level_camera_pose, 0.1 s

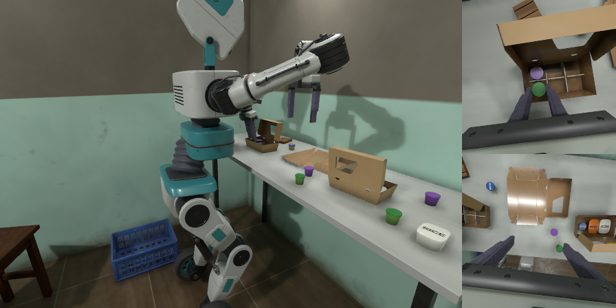R 291 156 959, 0 100 0, 41 0 -91, 128. L 123 331 1317, 22 97 12, 46 1 -89, 36. Base. Camera 390, 0 31 95, 100 1 0
R573539490500600500541500409128 L531583579522597512546501411036 B500500500

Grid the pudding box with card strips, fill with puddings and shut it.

L531586579522597512546501411034
